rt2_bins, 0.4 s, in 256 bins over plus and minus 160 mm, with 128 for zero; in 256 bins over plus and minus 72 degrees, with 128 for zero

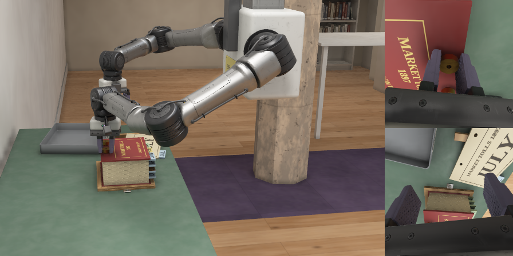R 473 -307 983, 0 0 -100, -96 -27 0, 94. L 520 -2 919, 0 0 -100, 98 -19 0, 25. Base. Camera 607 1696 1519, -21 -93 -30, -98 21 2

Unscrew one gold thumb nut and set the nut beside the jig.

0 128 128 128 128 128 128 0 128 128 128 128 128 158 146 128 128 128
